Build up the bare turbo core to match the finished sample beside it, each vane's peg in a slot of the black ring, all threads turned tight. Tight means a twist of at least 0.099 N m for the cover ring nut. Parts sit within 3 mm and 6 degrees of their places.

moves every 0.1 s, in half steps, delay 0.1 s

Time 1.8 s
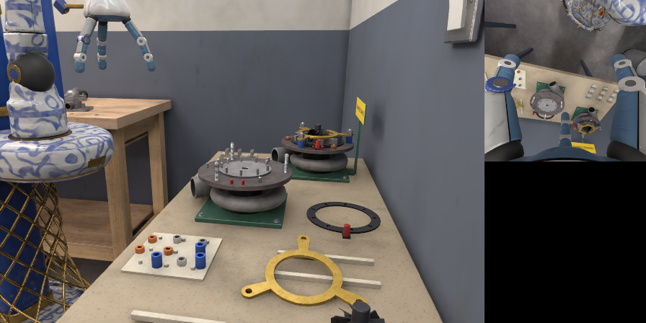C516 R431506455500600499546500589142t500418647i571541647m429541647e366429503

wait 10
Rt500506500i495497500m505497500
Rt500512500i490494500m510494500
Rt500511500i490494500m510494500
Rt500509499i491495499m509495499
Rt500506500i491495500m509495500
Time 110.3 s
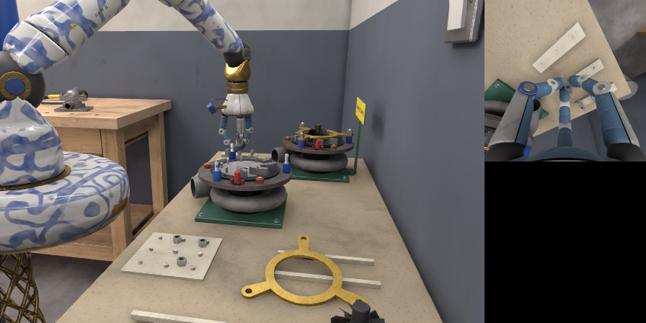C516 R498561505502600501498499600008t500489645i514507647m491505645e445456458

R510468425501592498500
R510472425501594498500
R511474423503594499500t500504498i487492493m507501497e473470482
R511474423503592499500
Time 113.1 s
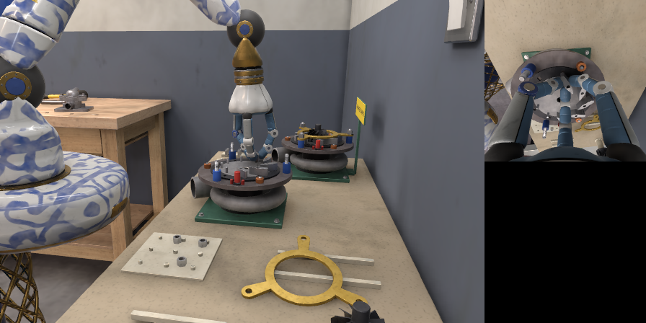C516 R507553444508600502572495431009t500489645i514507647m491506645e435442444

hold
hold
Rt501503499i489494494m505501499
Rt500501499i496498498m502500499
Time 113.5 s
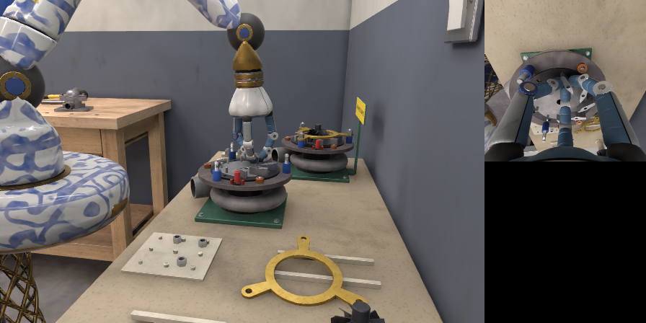C516 R507553444508600502572495431009t500489645i514507647m491506645e436442444

Rt500499500i501500500m499500500
Rt500498500i501500500m499501500
Rt500498500i501501500m498502500
Rt500497500i502501500m498502500
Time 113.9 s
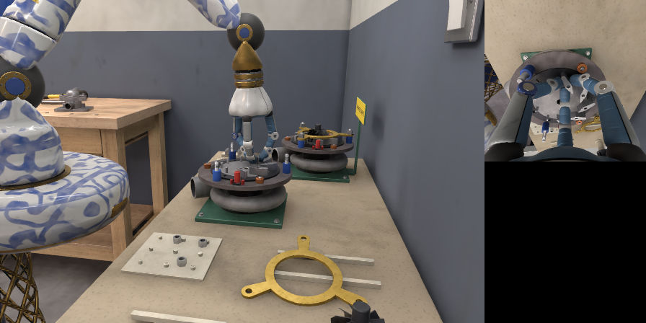C516 R507553444508600502572495431013t500488645i516508647m489506645e436442444

Rt500493500i504503499m494504500
Rt500491502m494504501
Rt500491502i501501500
Rt500492502m496502501
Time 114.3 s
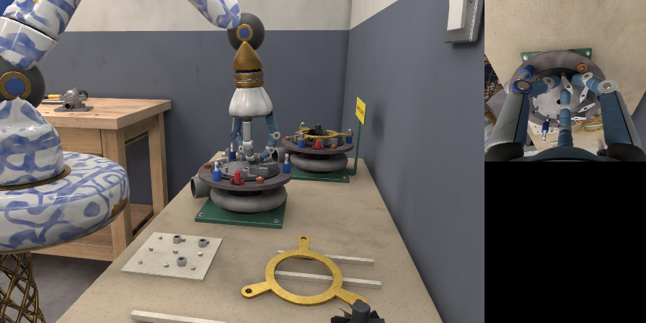C516 R507553444508600502572495431023t500481646i519511646m484509646e436442444

R500498500m497502501
R499482504m497501501
R498462510500496500500t500498501
R499458532501476498500t500502500m500500501
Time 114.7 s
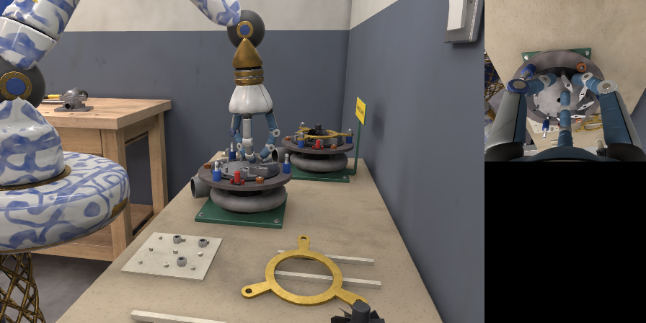C516 R507549445508600502572495431029t500475647i518510647m481511647e434441443

R499472555499452497500t500503500m501500500
R501490573499428497500t500503500m501500500
R501504579499410497500t500502500
R500514581499402497500
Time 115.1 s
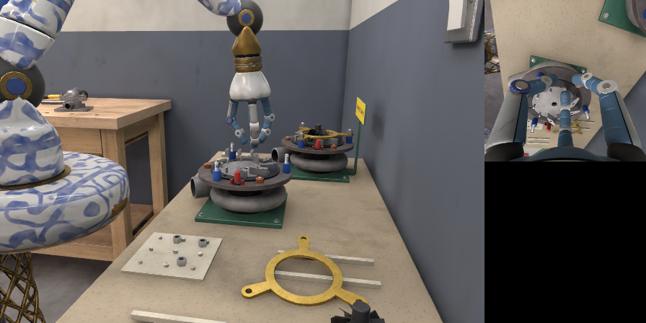C516 R507546460508600505598493480026t500479647i518510647m482511647e433441443

R499520580499400497500
R499524580498400499500
R499526578497400497500e528526523
R501528579497402497500e528528527
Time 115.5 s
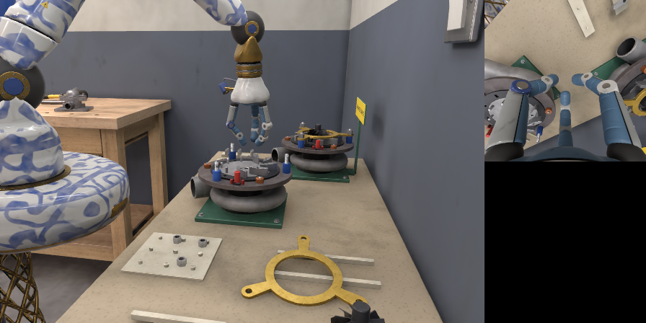C516 R507551475505600507590492542026t500479647i518510647m482511647e439445447

R499530578496402499500
R499530578496400499500
R500530577496402499500
R500532577494402498500
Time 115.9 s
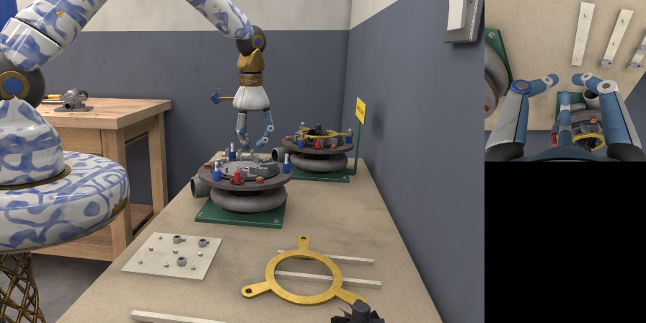C516 R506558493501600505533495594026t500479647i518510647m482511647e446453452

R500534577494402498500
R499534578494404498500
R499532574494412498500
R498530563496440499500
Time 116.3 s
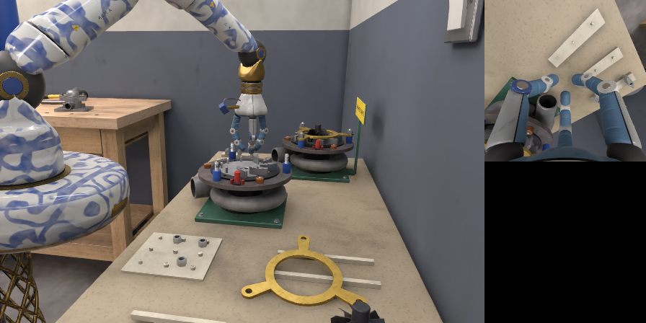C516 R506565509500600500468500595026t500479647i518510647m482511647e452464460

R499524551498470499500
R501514528501490498500
R498504510
hold
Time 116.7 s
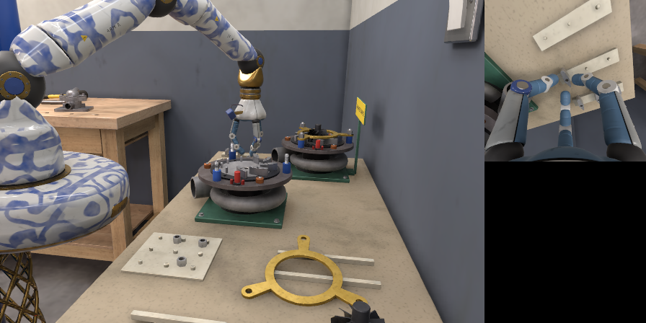C516 R506568514500600499461501592026t500479647i518510647m482511647e453469464

R500498500
R500502500
R501510498
R501520498500498500500
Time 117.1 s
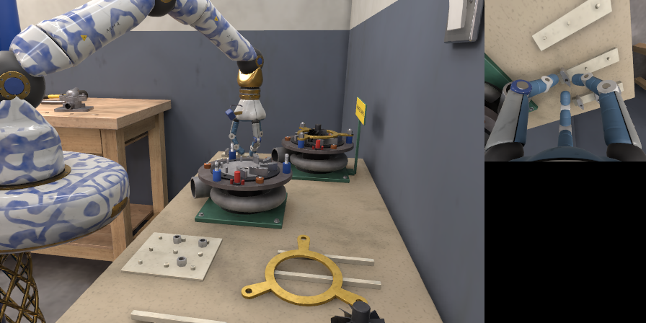C516 R506568514500600500461500592026t500479647i518510647m482511647e454469464

R500524500
R500522500
R500512500
hold
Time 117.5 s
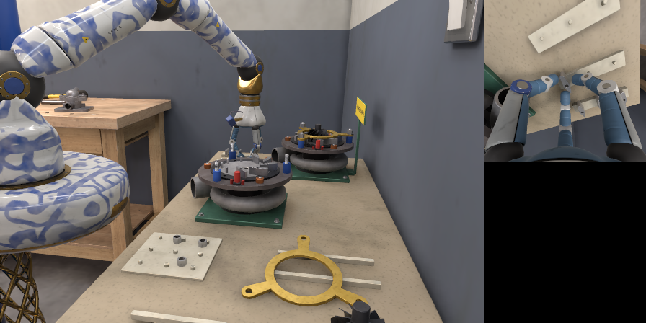C516 R506573514500600500460500592026t500479647i518510647m482511647e455472464

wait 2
Rt500506500i495498500m505497500
hold
Rt500506500i495497500m505497500
Rt500506500i495497500m505497500
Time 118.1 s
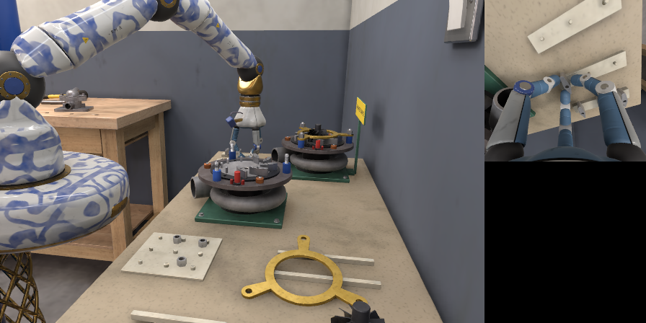C516 R506573514500600500460500592016t500485647i514508647m486508647e455472464

Rt500506500i495497500m505497500
Rt500502499i498499499m502499499
Rt500504497i494496496m506497496
Rt500507496i489493493m510495494
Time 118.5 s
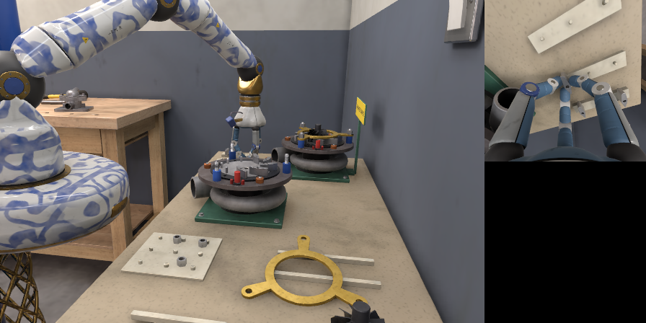C516 R506573514500600500460500592012t500488647i513508647m488506647e455472464

Rt500509495i487492492m511495493
Rt500508496m510497495
R500496500i488492493m509499496
R500488500t500506497i489492493m508501497
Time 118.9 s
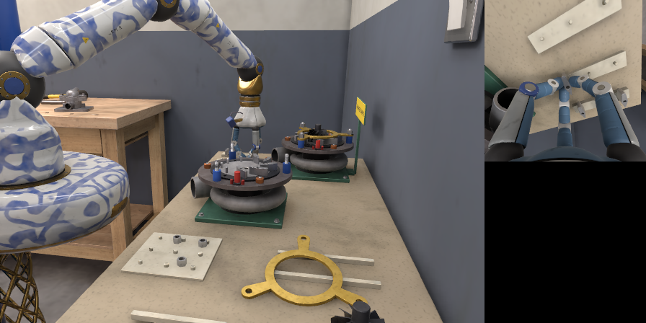C516 R506572514500600500460500592008t500490646i512508647m490503645e454472464

R499470491500502500500
R497450478500508500500m509501497e482464485
R495432456502530501500e472442473
R492420429503560499500
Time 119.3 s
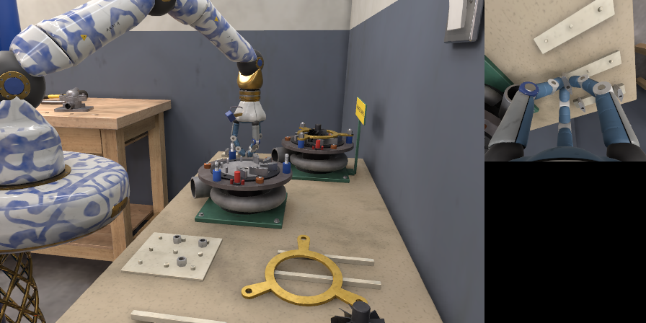C516 R506565511500600500465500594008t500490646i513508647m491504645e451464461

R491418407503584499500
R489420394504596499500i488491493m508502497
R487424389504600501500
R486430385504602501500
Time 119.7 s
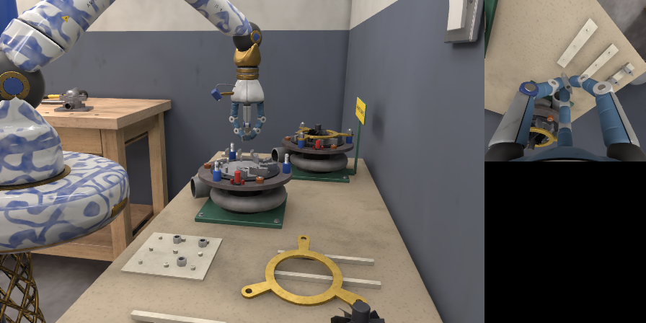C516 R504549492502600503523497597008t500490645i513508647m491504645e440447449

R488438381503602503500
R487446376505602504500
R488462374505598504500
R487482376505594504500i487490492m508503497
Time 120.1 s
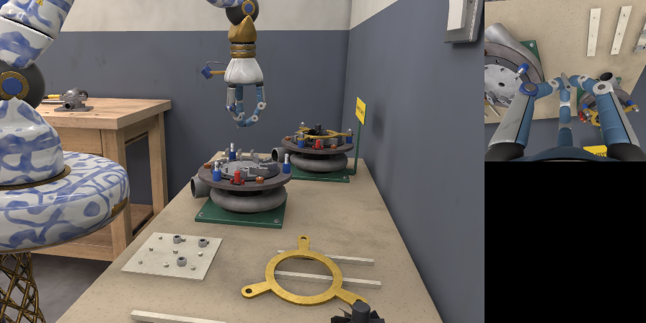C516 R501536464504600506586494550008t500490645i513508647m491505645e429437437

R490510392505586504500
R492538416505572504500
R494554447503552503500
R497556473499528502500
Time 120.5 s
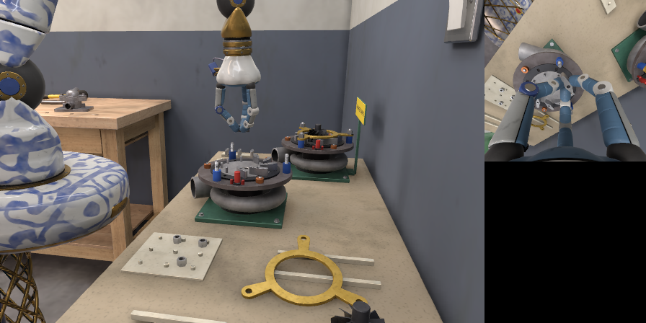C516 R499541447505600507600495504008t500490645i514507647m492505645e428436432

R498540489t501505498i486491492m506502498
R499520497500502500500
R500504500
hold
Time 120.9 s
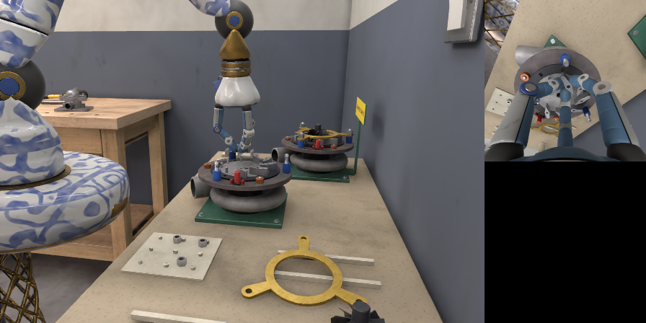C516 R499548445505600507600495495008t500490646i514507647m492505645e431437433

hold
hold
R499504497500504500500
R499510497500508500500e502504511
R499512497500508500500
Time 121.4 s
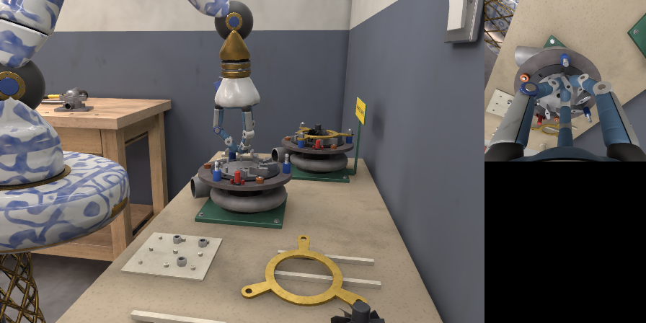C516 R499549445505600507600495493008t500490646i514507647m492505645e431437434

R500508500
R500510500
R500514500
R500516500
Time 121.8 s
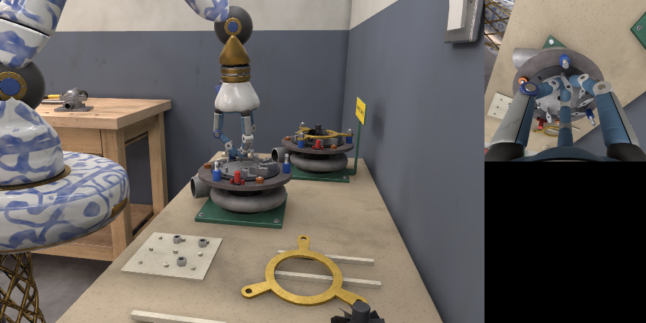C516 R499551445505600507599495491008t500490646i514507647m492505645e432438435

R498514499t501505497i485491491
R498508499t501505497
R500504500t501504497
Rt501504498
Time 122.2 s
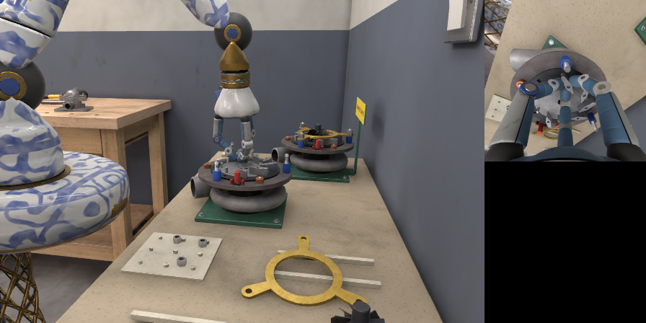C516 R499553445505600507599495491008t500490645i513508647m491505645e433438436

hold
Rt501503499i489493494m505501499
Rt500501499i496498498m502500499
Rt500499500i501500500m499500500
Rt500498500i501500500m499501500
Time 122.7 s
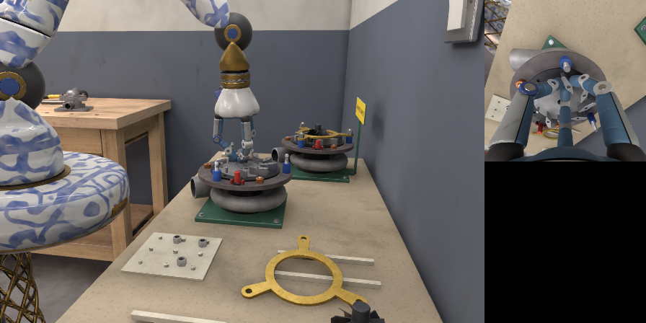C516 R499553445505600507599495491010t500489645i515509647m491505645e433439436

Rt500498500i501501500m498502500
Rt500497500i501501499m497502500
Rt500492501i504503500m493505501
Rt500490501i504502499m492506501
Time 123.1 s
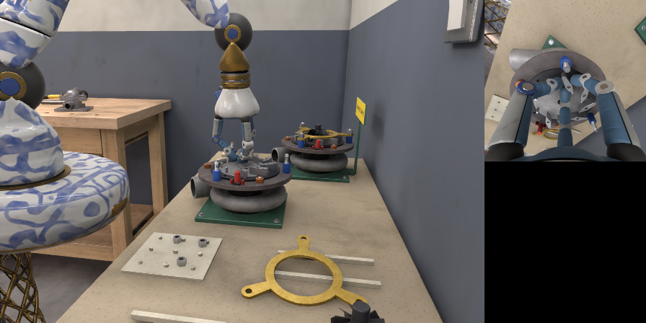C516 R499553445505600507599495491018t500485645i518510647m487507645e433439436

Rt500489502i502501500m491506502
Rt500491502m492505502
R500498500t500493502m493504502
R500480500t500500501i497498498m500499500
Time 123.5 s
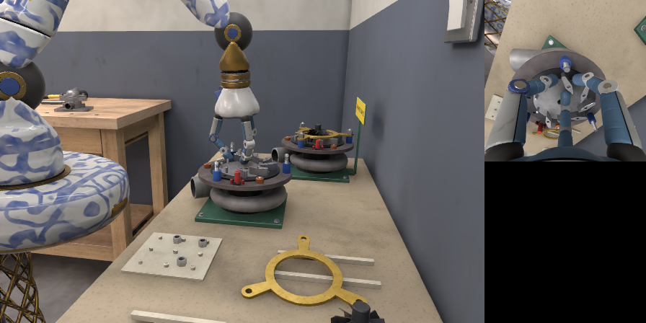C516 R499552445505600507599496491030t500476646i519511647m480512646e433438436

R499458504t500506499i493496497m507496498
R498440518t500511496i489494495m513492495
R496436539
R494450568497500501500t500497502i505503503m495503503
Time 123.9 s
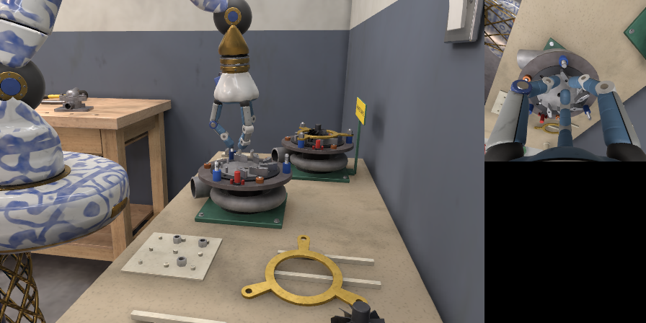C516 R498541450506600507599495491008t500486643i509505642m491505642e427436434

R491470595497500503500
R490496616497500503500
R489514624497502501500i504502501m497502501
R487528625497502501500t500499500
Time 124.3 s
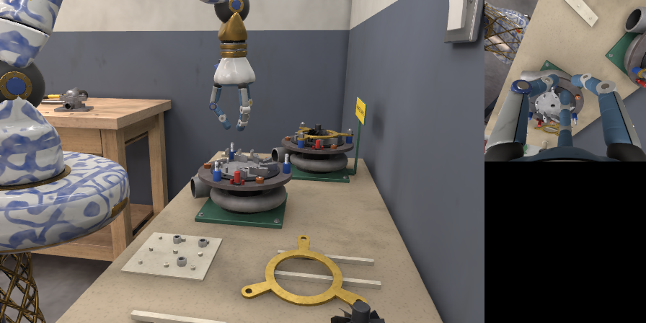C516 R497540471504600504599497491025t500480647i517510647m482510647e427438442

R487534623499500502500
R488540621499500502500
R488546621499502502500e519550577
R489550619499502502500e516556580
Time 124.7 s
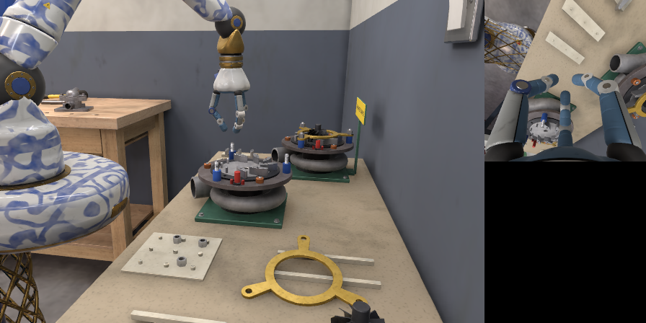C516 R494548496502600502599498490026t500479647i518511647m482511647e431446457

R489552619499500502500
R490554616499500502500
R491554614499500502500
R492552604
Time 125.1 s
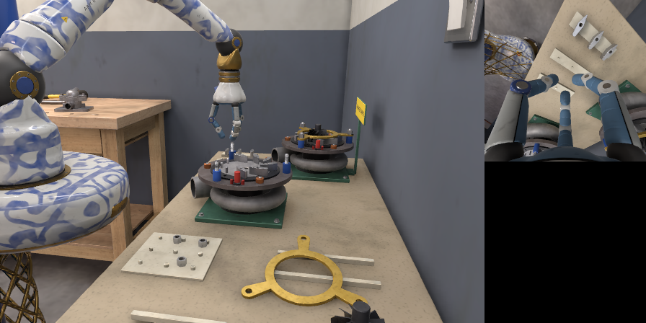C516 R491560523500600500599500489026t500479647i518511647m482511647e435461473

R493546589500500500500
R495536566
R496526547
R498514523
